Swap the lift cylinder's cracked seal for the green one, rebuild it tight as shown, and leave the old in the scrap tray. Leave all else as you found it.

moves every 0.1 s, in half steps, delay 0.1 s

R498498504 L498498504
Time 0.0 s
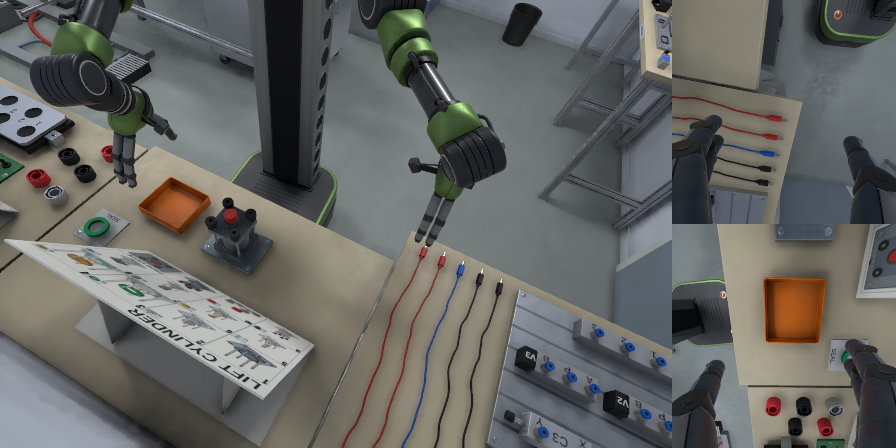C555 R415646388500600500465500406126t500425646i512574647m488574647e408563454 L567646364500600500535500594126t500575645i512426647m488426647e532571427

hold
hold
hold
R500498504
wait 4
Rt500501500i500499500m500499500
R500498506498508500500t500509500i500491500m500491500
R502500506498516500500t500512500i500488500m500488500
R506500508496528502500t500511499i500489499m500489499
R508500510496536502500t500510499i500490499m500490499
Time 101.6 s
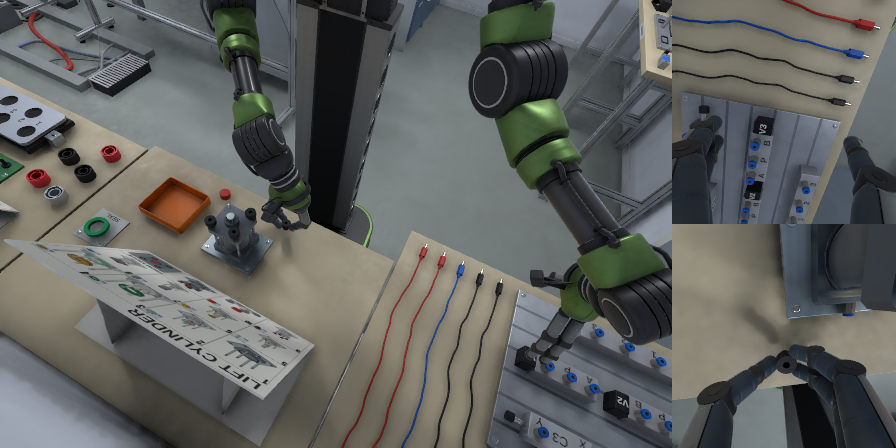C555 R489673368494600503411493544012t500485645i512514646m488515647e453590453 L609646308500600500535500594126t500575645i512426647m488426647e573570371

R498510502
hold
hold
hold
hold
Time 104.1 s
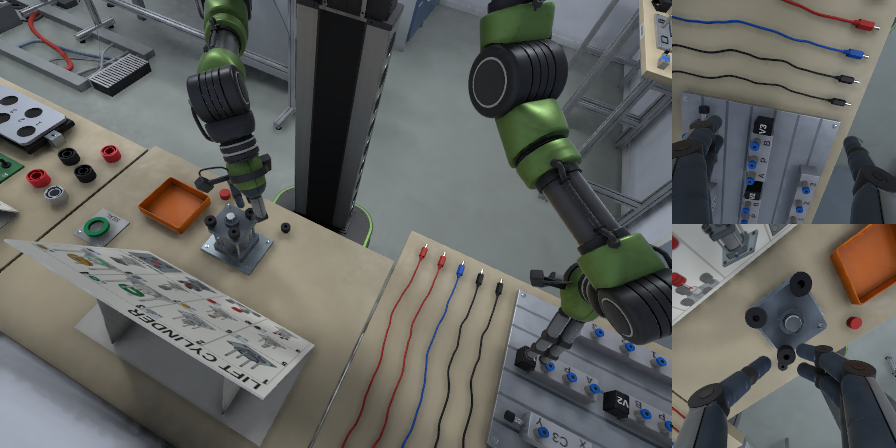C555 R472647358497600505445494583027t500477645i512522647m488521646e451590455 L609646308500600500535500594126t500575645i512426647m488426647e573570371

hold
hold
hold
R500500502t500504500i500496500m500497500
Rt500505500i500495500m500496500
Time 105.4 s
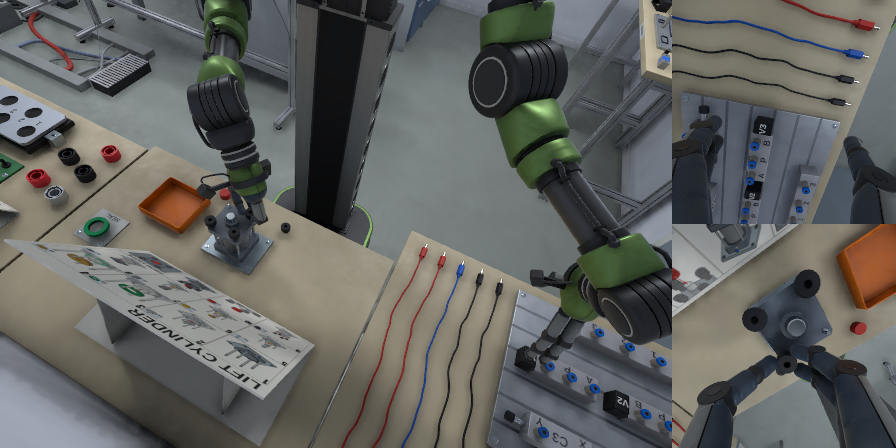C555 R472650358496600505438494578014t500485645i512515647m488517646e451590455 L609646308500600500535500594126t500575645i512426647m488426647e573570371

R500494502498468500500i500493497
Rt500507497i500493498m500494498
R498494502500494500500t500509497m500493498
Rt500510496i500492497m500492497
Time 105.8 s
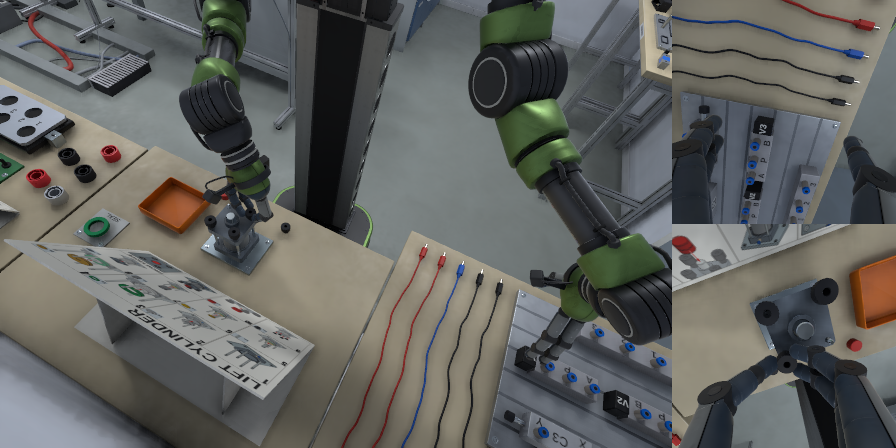C555 R472649358495600504424494564013t500485645i512514646m488516646e451590453 L609646308500600500535500594126t500575645i512426647m488426647e573570371

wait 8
R500496502t500505498i500496499m500496499
R500498502t500499500i500499500m500499500
Rt500498500i500501500m500501500
R498494502t500497500i500503500m500503500
R498478502t500497500i500504500m500504500
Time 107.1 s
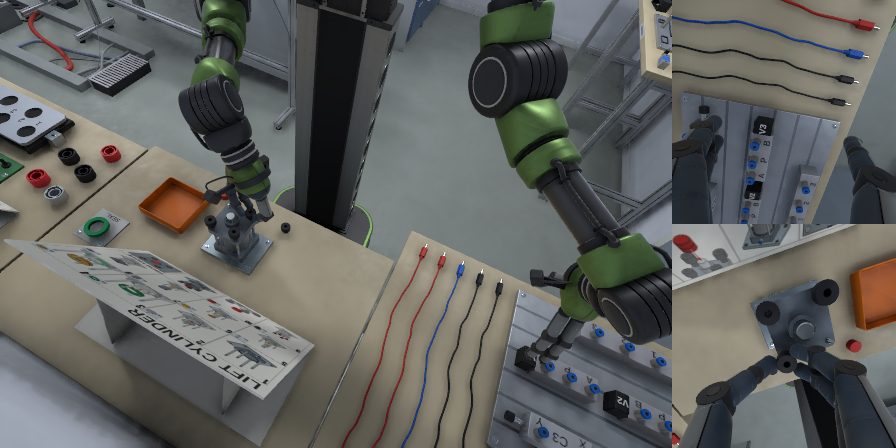C555 R472649358495600504423494564016t500483645i512516647m488518647e451590453 L609646308500600500535500594126t500575645i512426647m488426647e573570371

R498464502t500495500i500506499m500505499
R500468504m500503500
Rt500497500i500503500m500501500
hold
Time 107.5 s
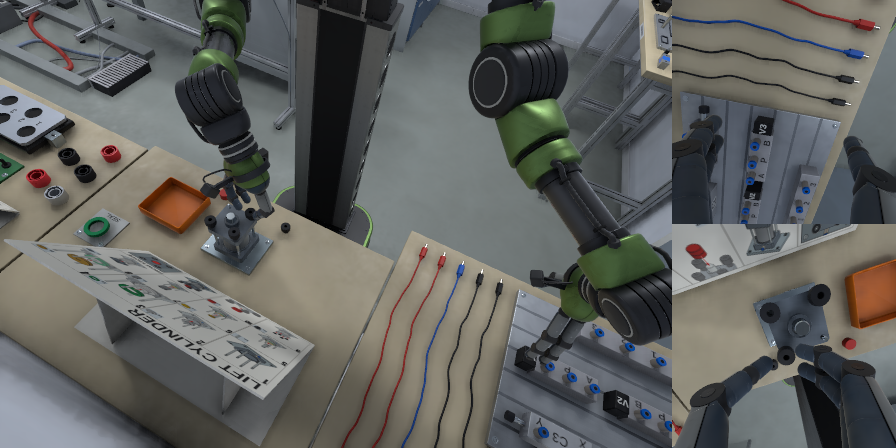C555 R472644358495600503423494564026t500479645i512521646m488522646e451590453 L609646308500600500535500594126t500575645i512426647m488426647e573570371

R498498504
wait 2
R498496502498512498500t500505500i500491500m500492500
R498494502498524498500i500490500m500490500
R498492502496544496500t500505500i500494500m500495500
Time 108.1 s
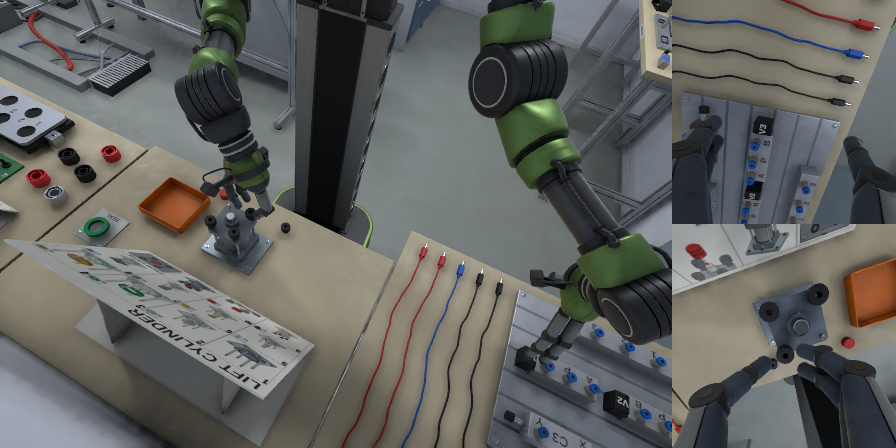C555 R472644358495600504424494565024t500479645i512520647m488520647e451590453 L609646308500600500535500594126t500575645i512426647m488426647e573570371

R498488502494558494500t500505500i500496500m500495500
R498490504492562494500t500505500
R498492502494554496500t500503499i500496499m500497499
R498504502496536498500t500509496i500491497m500492497
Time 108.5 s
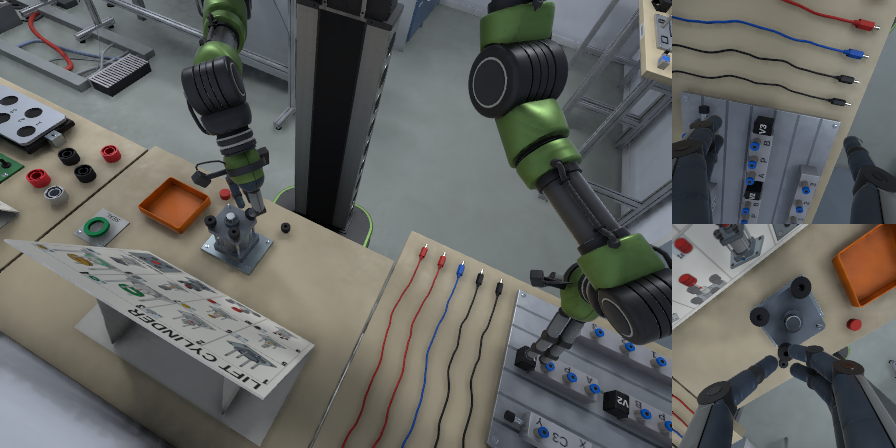C555 R472643358499600502446498584010t500486645i512513647m488513647e451590457 L609646308500600500535500594126t500575645i512426647m488426647e573570371

R498514502t500501500i500499500m500499500
Ri500502501m500501501
hold
hold
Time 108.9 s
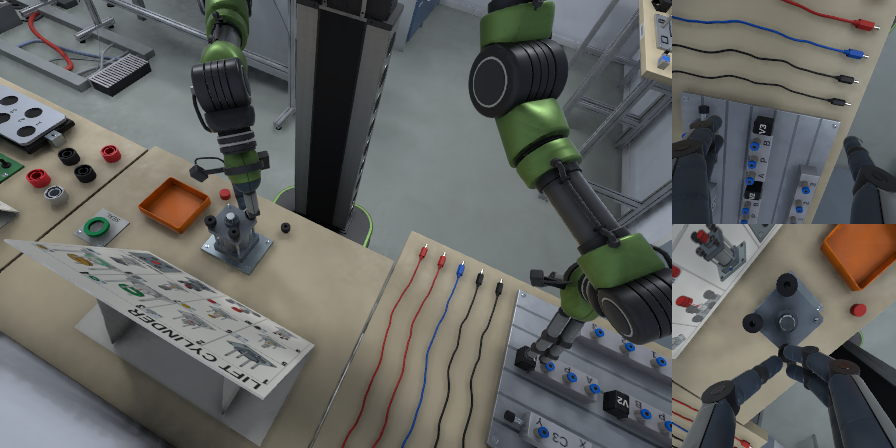C555 R472644358500600500460500592003t500489644i512509646m488510646e450591459 L609646308500600500535500594126t500575645i512426647m488426647e574570371

R500500504i500501500m500501500
hold
hold
R498510502
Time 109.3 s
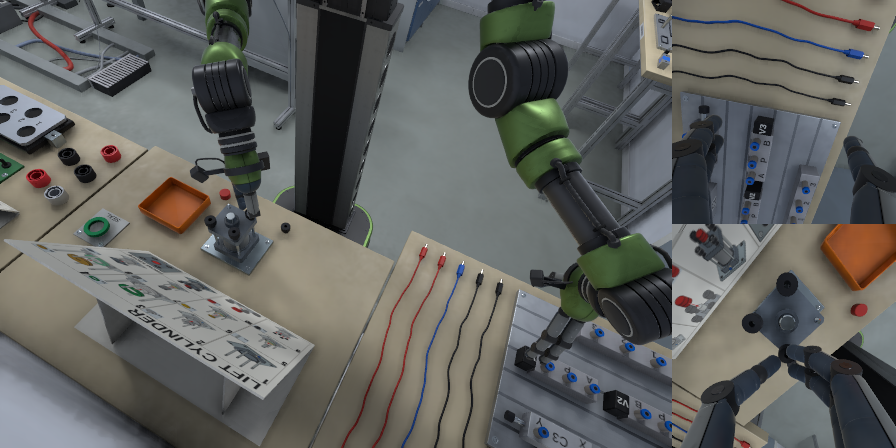C555 R472644358500600500460500592006t500488645i512511647m488511646e450591459 L609646308500600500535500594126t500575645i512426647m488426647e573570371

R498520502500494500500
R498524504500458500500
R500520504500418500500
R500520504500382500500
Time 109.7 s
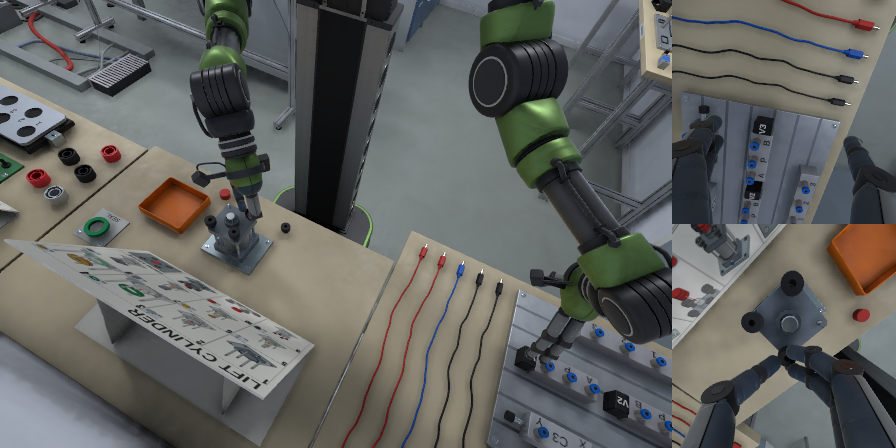C555 R472646358500600500449499586005t500488645i512511646m488510645e450590459 L609646309500600500535500594126t500575645i512426647m488426647e573570371

R500520504500362498500m500502502
R502518502500352498500i500503502m500504502
R502518504500348496500t500503499i500502501m500502501
R500516504500348496500t500505498i500500501m500500501
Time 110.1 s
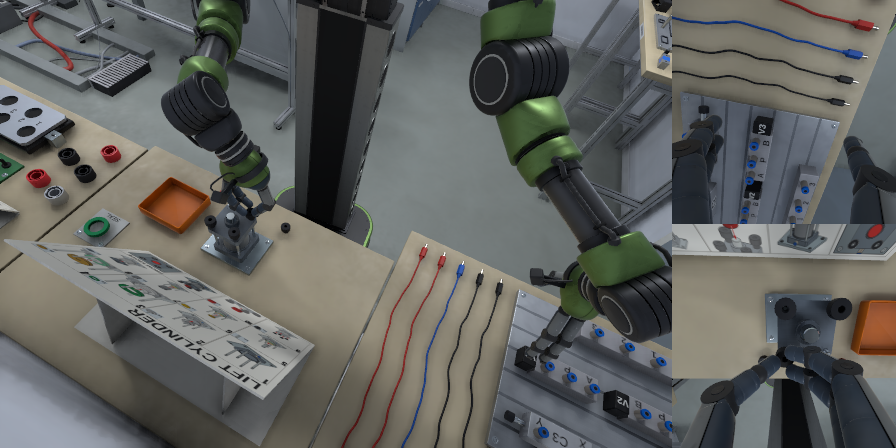C555 R472647358498600500403498524004t500488645i512509644m488509644e450589450 L609646309500600500535500594126t500575645i512426647m488426647e574570371

R500510504502352496500
R502498504502418496500
R506482502502514498500
R506478500500596498500t500504499i500500501
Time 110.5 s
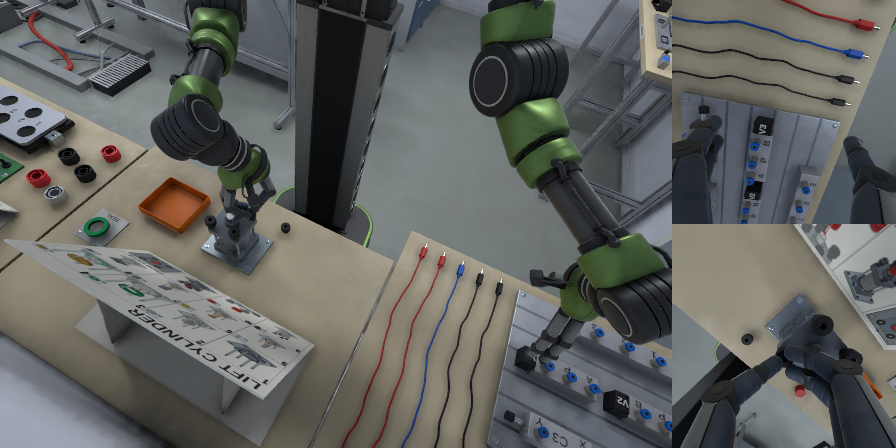C555 R472646358500600500410500457001t500490644i512509645m488508645e451587437 L609646308500600500535500594126t500575645i512426647m488426647e574570371

R504480502500636500500t500496502i500502502m500503502
R500488504500646498500i500502501
R500494504498650498500
R498502500498646498500m500501500
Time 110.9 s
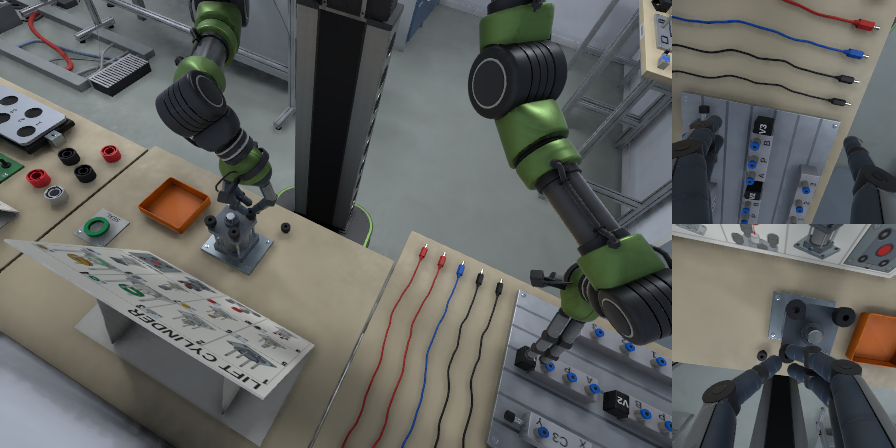C555 R472644358499600501405499531005t500488645i512511646m488511647e451589448 L609646308500600500535500594126t500575645i512426647m488426647e573571371

R498508498496640500500
R500514496496594500500
R500520500496510500500
R500524504498432500500
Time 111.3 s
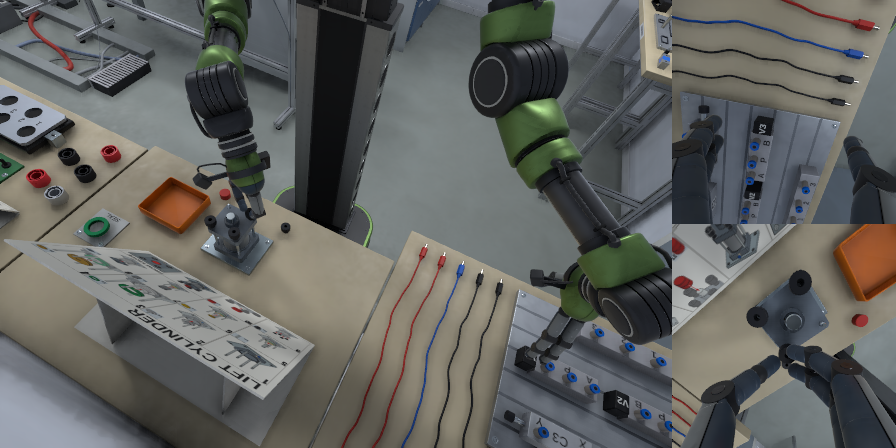C555 R472646358500600501448499586007t500487646i512511646m488511647e451590458 L609646308500600500535500594126t500575645i512426647m488426647e574570371

R500518506498382500500
R500518504498360500500
R500516502500350498500i500502502m500504502
R500514502500348498500i500502503m500505503
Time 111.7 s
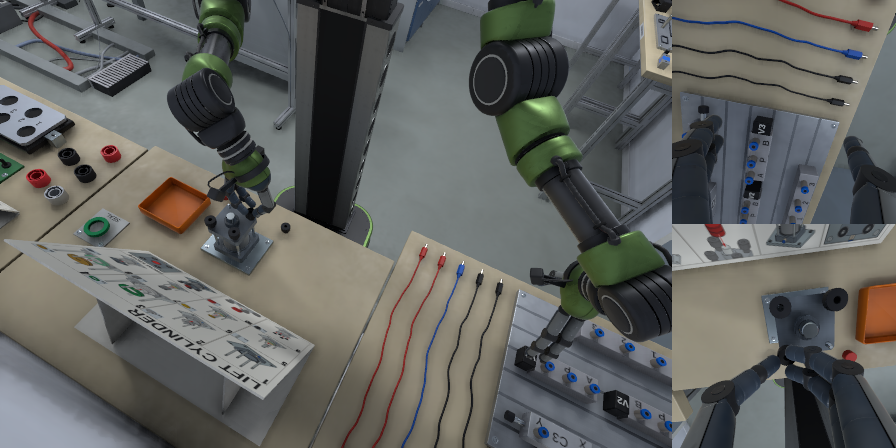C555 R472647359499600500407499537004t500487646i512510644m488508644e451590452 L609646309500600500535500594126t500575645i512426647m488426647e573570371

R500512502502346496500m500506504
R500508500502370496500i500503504m500507504
R504492498502454496500i500504504m500508504
R506482498502548498500i500505504m500509504
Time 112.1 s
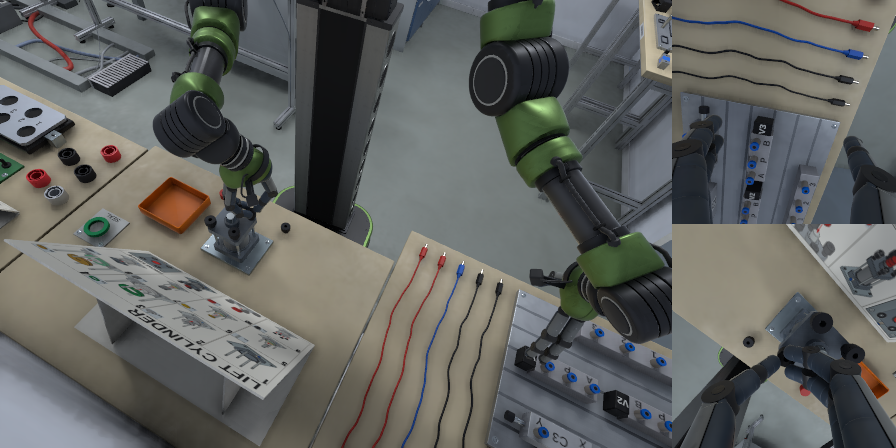C555 R472646359499600499409499458003t500487646i512508645m488508645e451587439 L609646308500600500535500594126t500575645i512426647m488426647e574570371

R504480500500616498500i500506503m500509504
R502484504500642498500i500501500m500501500
R500490506498648498500i500499498m500497498
R500496502498648498500i500498498m500496498
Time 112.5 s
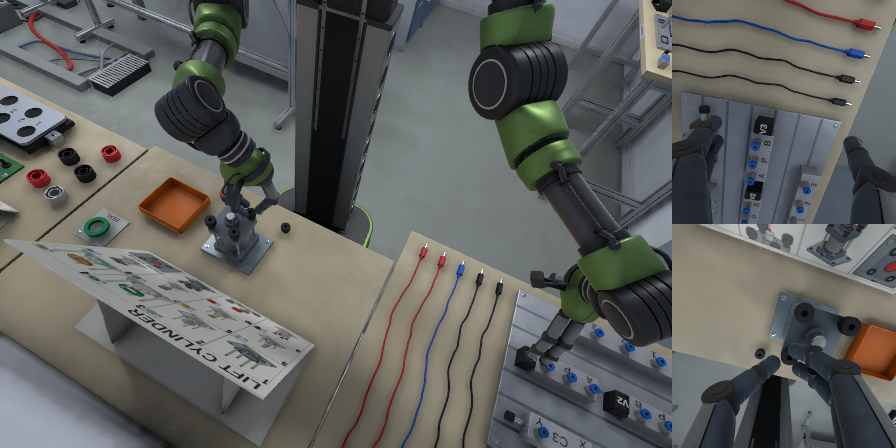C555 R473644358499600501402499519009t500487646i512513648m488515648e451589446 L609646308500600500535500594126t500575645i512426647m488426647e573571371

R498504500496642500500
R498510498496630500500
R500516498496562500500
R500520500496478500500
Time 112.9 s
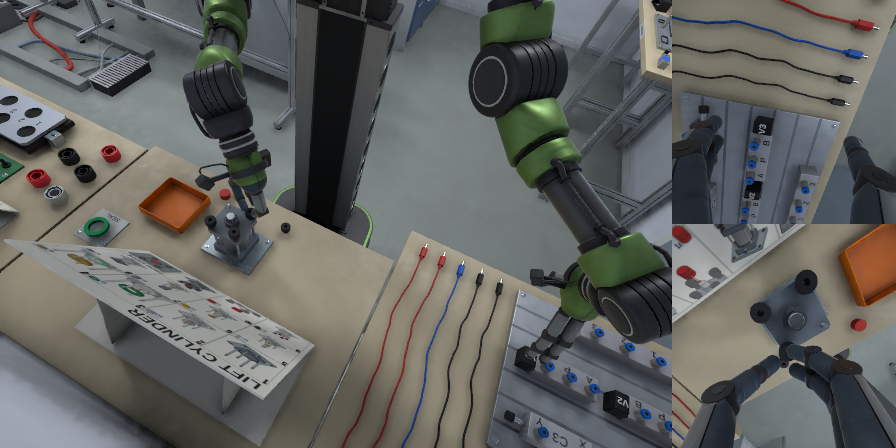C555 R473645358500600501446499584007t500487646i512511647m488512647e451590457 L609646308500600500535500594126t500575645i512426647m488426647e574570371

R500520504498406500500
R500516506500370500500
R500512502500354498500
R502512502500348496500i500503503
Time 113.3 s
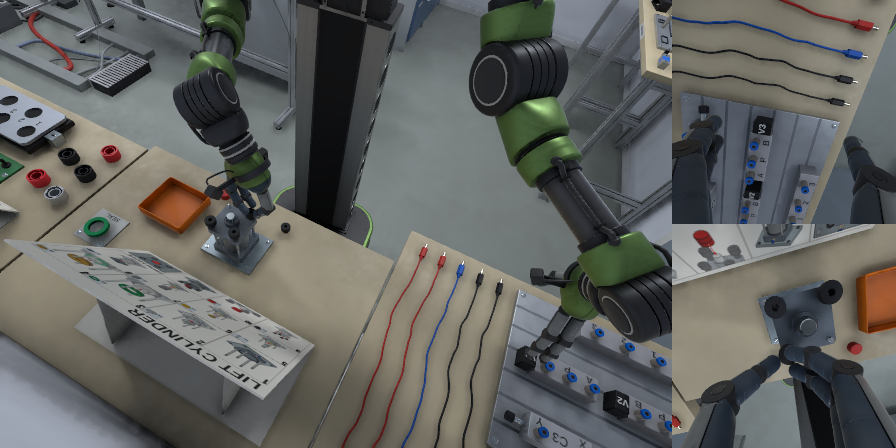C555 R473647358498600500413498549006t500487646i512509644m488512647e451590454 L609646309500600500535500594126t500575645i512426647m488426647e573570371

R502510500500346496500i500504504
R500510500500346496500
R500498502502374496500i500507505
R502480500502422498500i500508506
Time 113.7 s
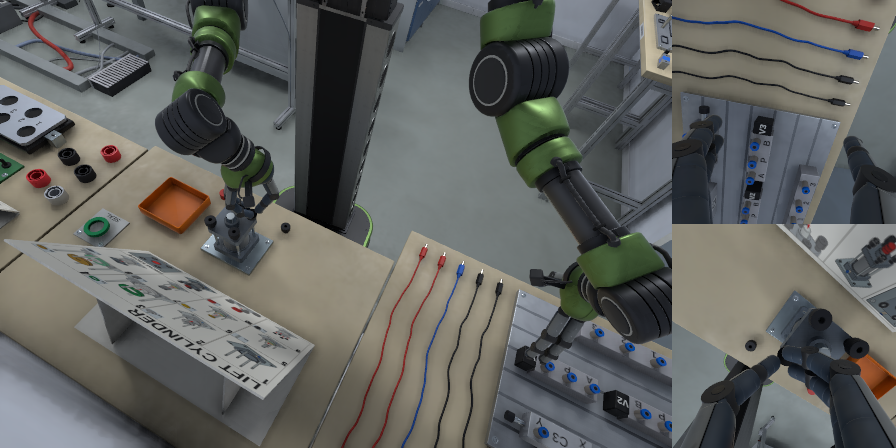C555 R473647359499600499407499463005t500487646i512507644m488511646e451588440 L609646308500600500535500594126t500575645i512426647m488426647e574570371

R502472500502464498500i500509505
R502476500i500507503
Ri500500499
Ri500497498
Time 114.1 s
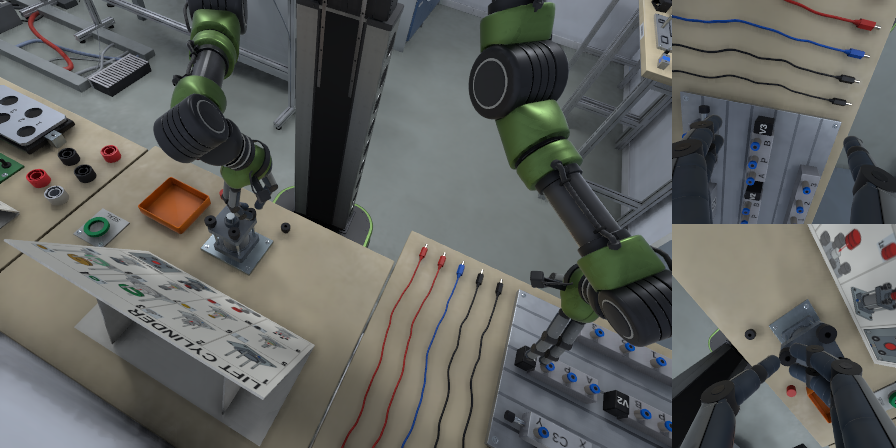C555 R473644358500600500418500442009t500487646i512515649m488512647e452586435 L609646308500600500535500594126t500575645i512426647m488426647e574570371

hold
hold
R498500502500508500500t500496500i500503499m500503500
R498498502500516500500t500490500i500509499m500509500
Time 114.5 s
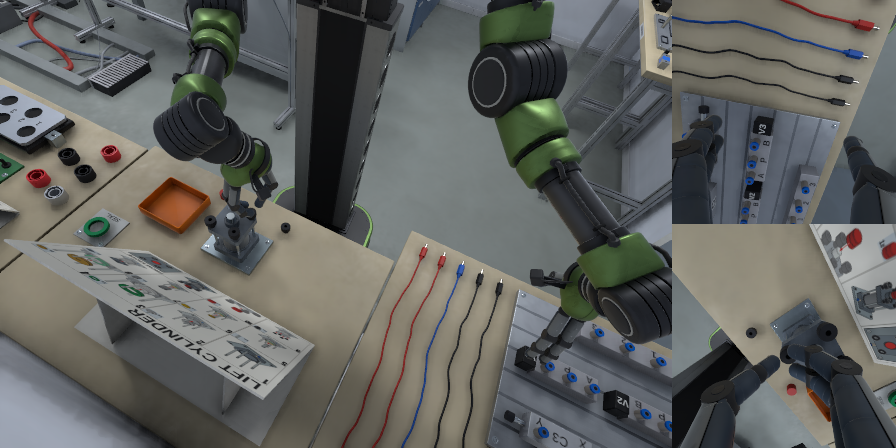C555 R473643358500600500418500442008t500487646i512512647m488512647e452586435 L609646309500600500535500594126t500575645i512426647m488426647e573571371

R498498502500528500500m500509500
R498496504500536502500
R498498504500542502500
R498496502500546502500
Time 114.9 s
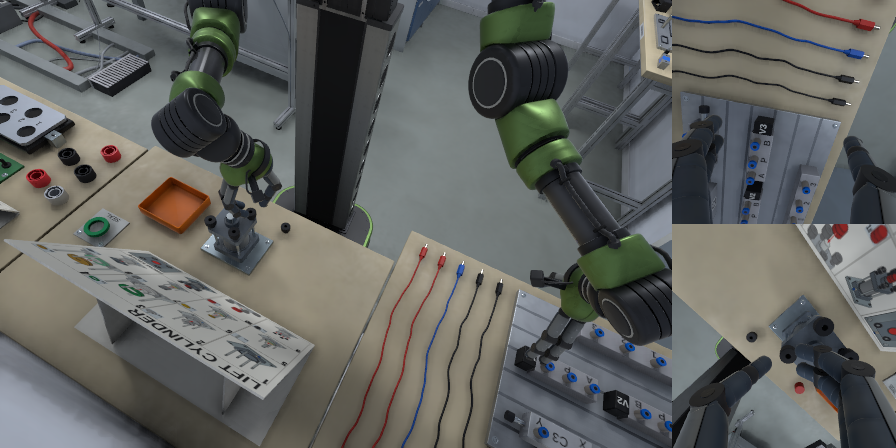C555 R473643358499600501410500457026t500478646i512521646m488521647e452587437 L609646308500600500535500594126t500575645i512426647m488426647e573570371

R498498502500548502500
R498496500500548502500
R498496502500548502500
R496496502500546502500
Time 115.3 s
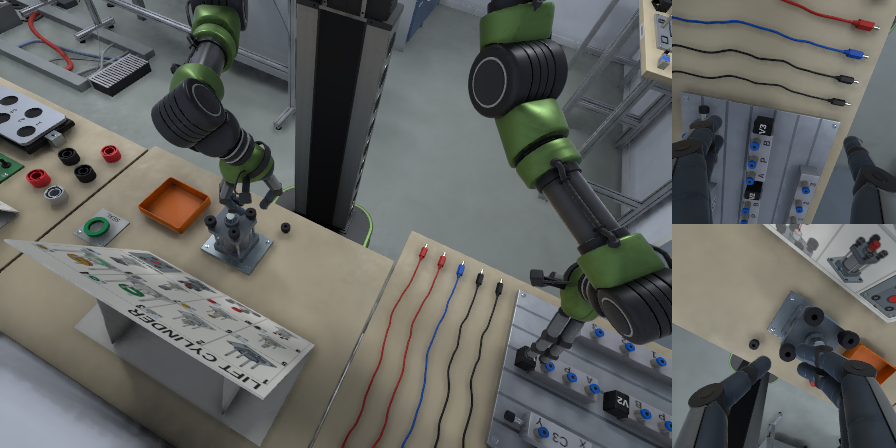C555 R473643358498600501401498484027t500477646i512521646m488521647e451588441 L609646308500600500535500594126t500575645i512426647m488426647e573570371

R496498502498546502500
R496498502498546502500
R498498504500548502500
R498496502500548502500
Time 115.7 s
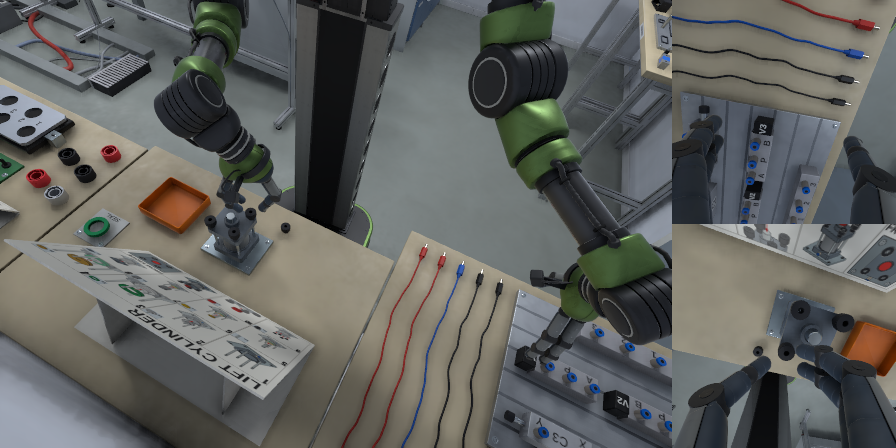C555 R472642358497600502401497512027t500477646i512521646m488521647e451589445 L609646308500600500535500594126t500575645i512426647m488426647e573570371

R498498502500548502500
R496498502498546502500
R496500502498546502500
R498500502498546502500
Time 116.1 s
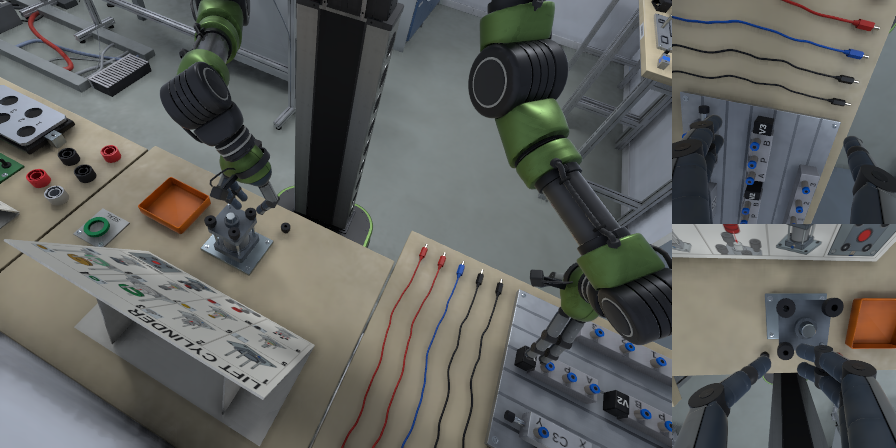C555 R472642358497600503408496539027t500477646i512521646m488521647e451589449 L609646308500600500535500594126t500575645i512426647m488426647e573570371

R498500502500548502500
R498502502500548502500
R496504502500548502500
R496506502500546502500
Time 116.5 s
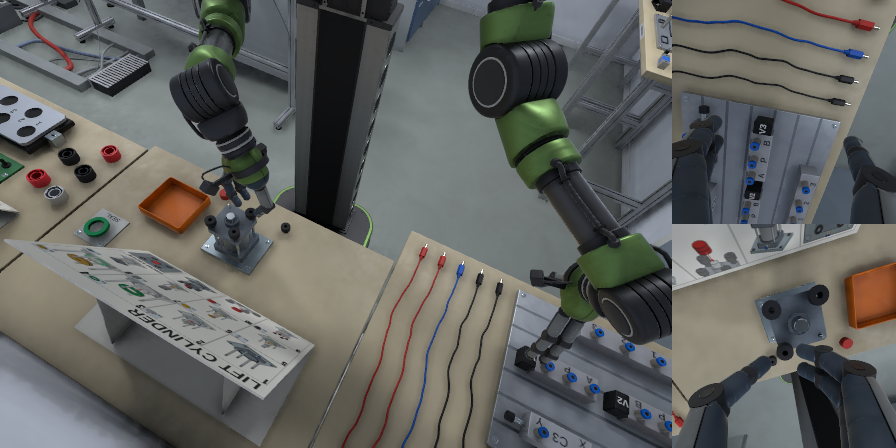C555 R472643358497600504423495564027t500477646i512521646m488521647e451590453 L609646308500600500535500594126t500575645i512426647m488426647e573570371

R498506502498544502500
R498512502498540502500
R500526502498528500500
R498538504500516500500
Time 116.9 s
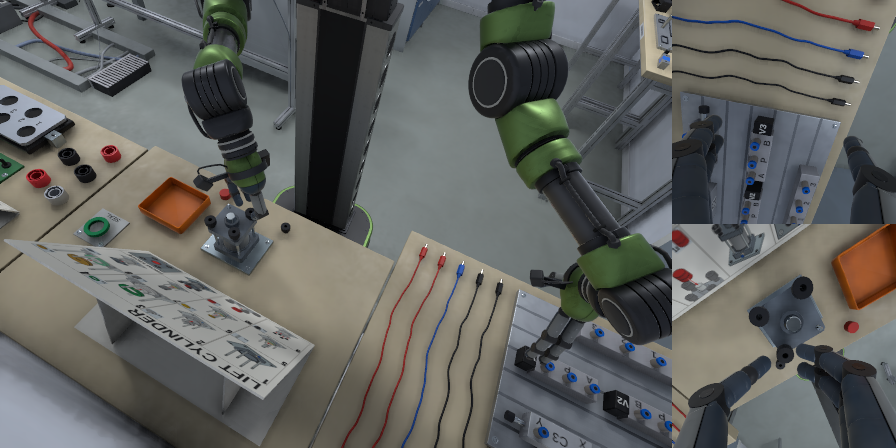C555 R472644358497600505442494581027t500477646i512521646m488521647e451590455 L609646308500600500535500594126t500575645i512426647m488426647e573570371

R498532504
R498518502
hold
R500500502
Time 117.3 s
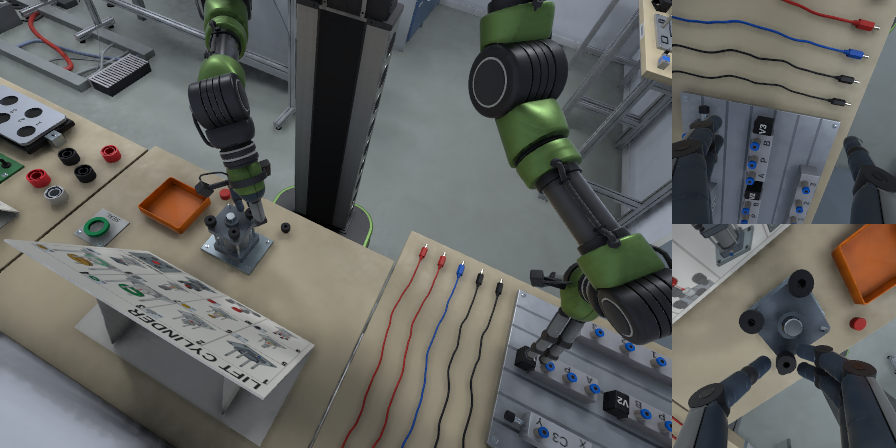C555 R472649358497600505445494584027t500477646i512521646m488521647e451590455 L609646308500600500535500594126t500575645i512426647m488426647e573570371

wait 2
Rt500505500i500496500m500494500
R498500502
Rt500505500i500496500m500494500
R498500502500496500500t500506500i500496500m500494500
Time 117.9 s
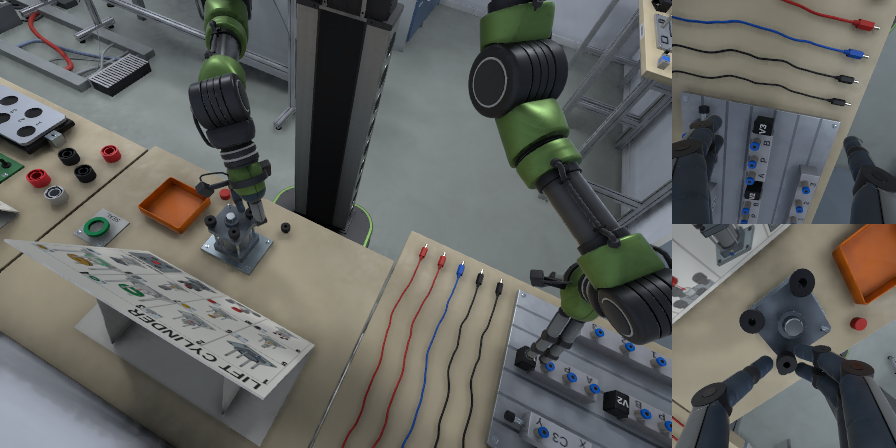C555 R472649358497600505445494584020t500481646i512519646m488518647e451590455 L609646308500600500535500594126t500575645i512426647m488426647e573570371

R500500502500482500500t500505500i500496501m500499500
R500498502500468500500t500501500i500496500m500500499
R500498502500456500500i500495500
R500496504500454500500t500505498i500498499m500495498
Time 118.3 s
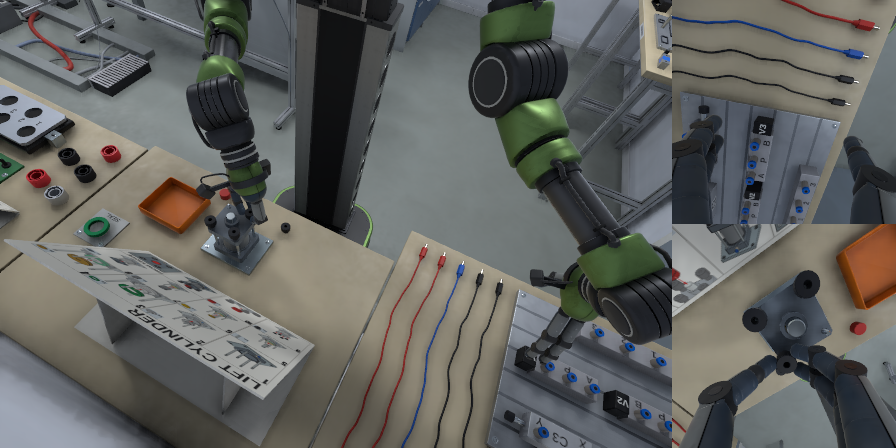C555 R472649358496600505438494579015t500484646i512515647m488517647e451590455 L609646308500600500535500594126t500575645i512426647m488426647e573570371

R500496504498468500500t500509497i500496498m500492498
Rt500510496i500495498m500491498
R498496502500494500500
Ri500494498
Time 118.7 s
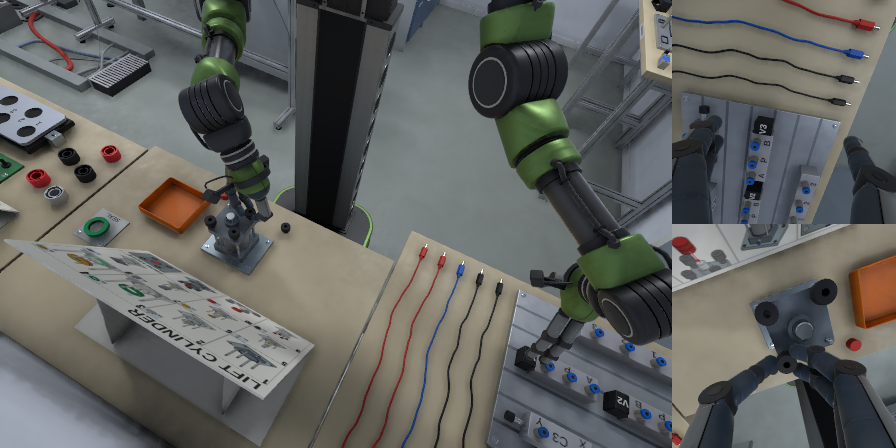C555 R472649358495600504424494564013t500485646i512514647m488516647e451590454 L609646308500600500535500594126t500575645i512426647m488426647e573570371

hold
Rm500491497
Ri500493497
Rt500509497
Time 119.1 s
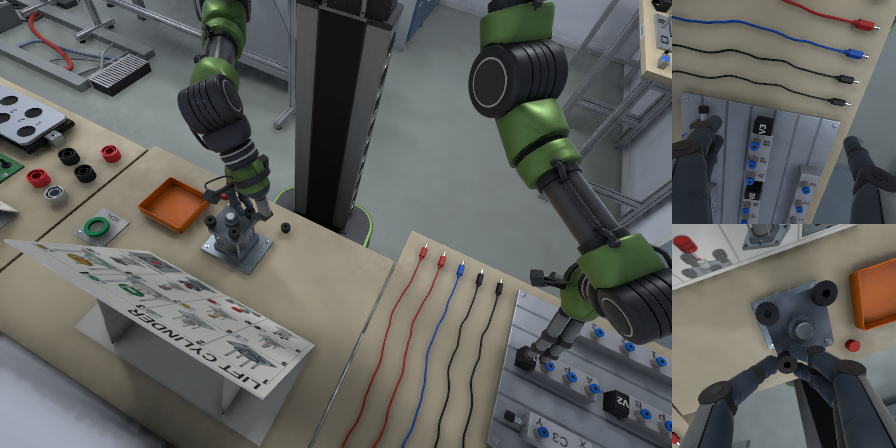C555 R472649358495600504423494563012t500486645i512515647m488516647e451590453 L609646308500600500535500594126t500575645i512426647m488426647e573570371

Rm500490497
hold
R500490502
R500476502t500510496
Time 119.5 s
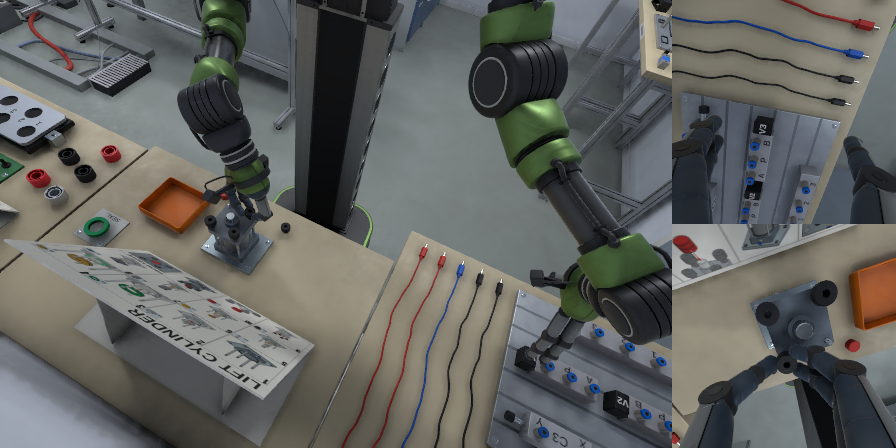C555 R472649358495600504423494563012t500485645i512514646m488516647e451590453 L609646308500600500535500594126t500575645i512426647m488426647e573570371

R506468502500498500500
R520472500500492500500t500511496i500493497
R542490495500486500500m500490496
R564518489500482498500
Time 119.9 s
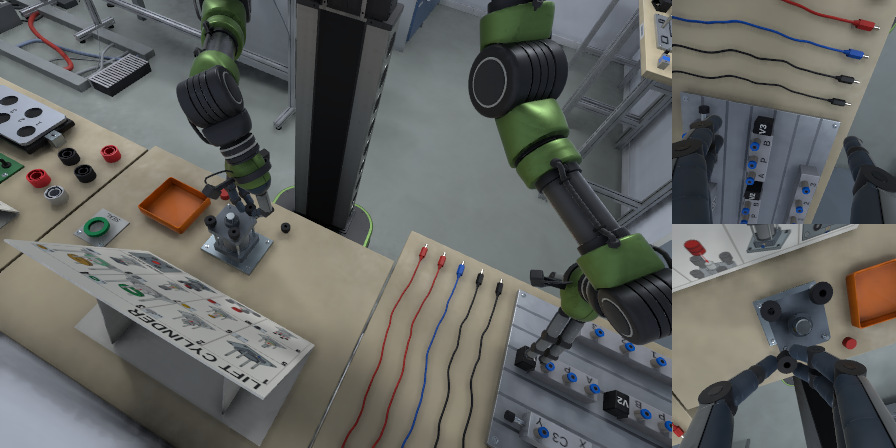C555 R473645358495600504422494562012t500486645i512514646m488516647e451590453 L609646308500600500535500594126t500575645i512426647m488426647e573570371

R580548487500480498500i500492497m500489496
R584570485500480498500
R578586487500482500500
R566598489498484500500
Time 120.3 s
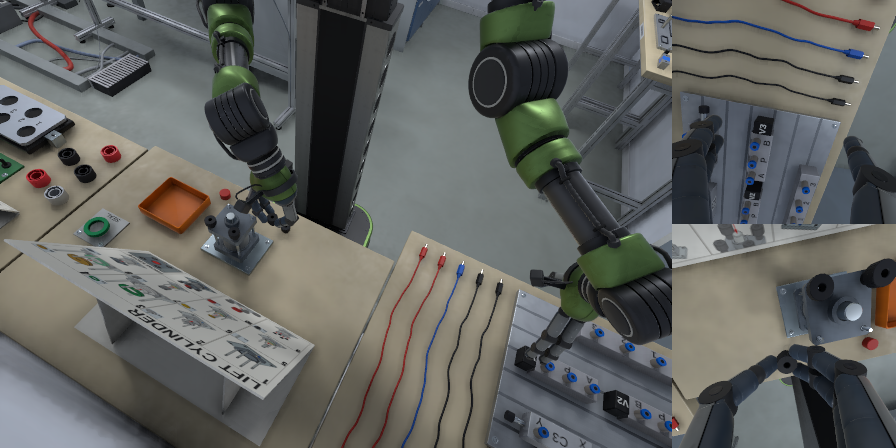C555 R485651355495600504416494553012t500486645i512514646m488515647e454589447 L609646308500600500535500594126t500575645i512426647m488426647e573570371

R548600495498486500500
R530592498498490498500
R514574502498494498500
R504550502
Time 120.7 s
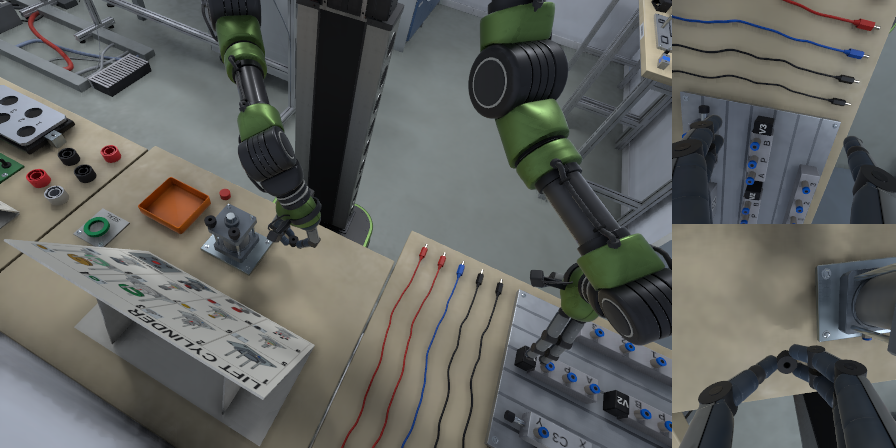C555 R495668353494600503411493546012t500486645i512514646m488515647e458587439 L609646308500600500535500594126t500575645i512426647m488426647e573571371

R500530504
hold
hold
hold
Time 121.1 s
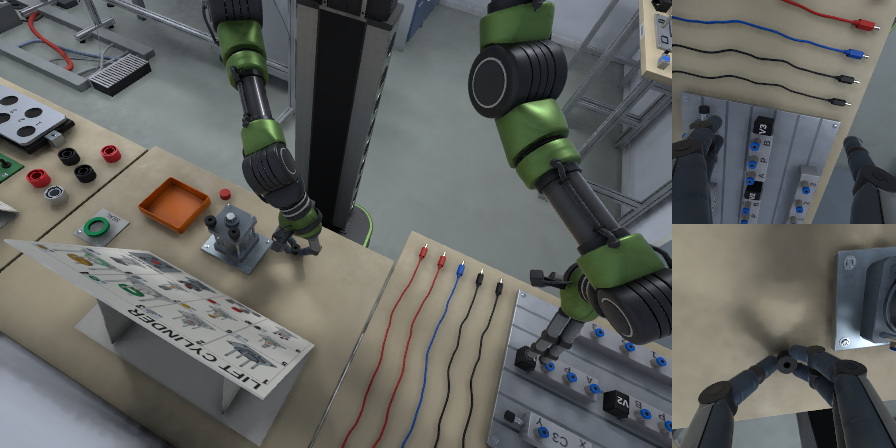C555 R496675353495600503411494545012t500486645i512514646m488515647e458586436 L609646308500600500535500594126t500575645i512426647m488426647e573571371

Rt500508497i500494498m500492497
R498498502t500503499i500498499m500497499
R498496502t500499500i500501500m500501500
R498492502t500498500i500502500m500502500
R500478502t500497500i500503500m500503500
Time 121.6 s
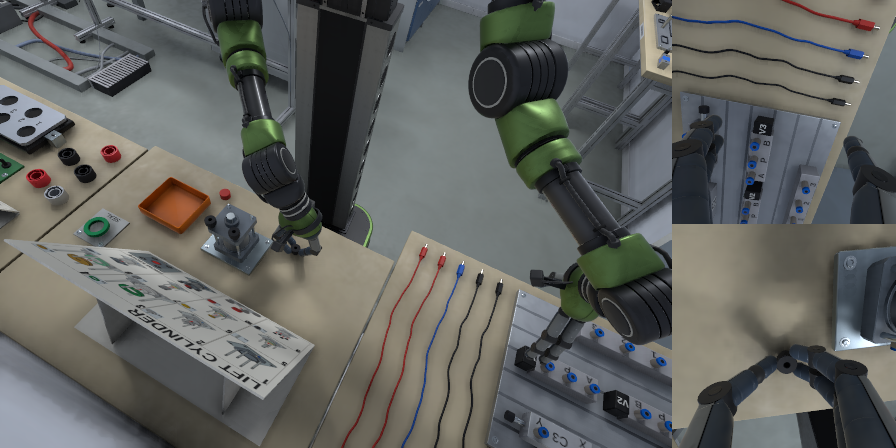C555 R496675353495600503411494545014t500485646i512515646m488516647e458586437 L609646308500600500535500594126t500575645i512426647m488426647e573570371

R498458502500498500500t500496500i500504500m500504500
R494430500500492500500t500494500i500506500m500505500
R484406500500486500500t500496500i500504500m500503499
R464390496500478500500
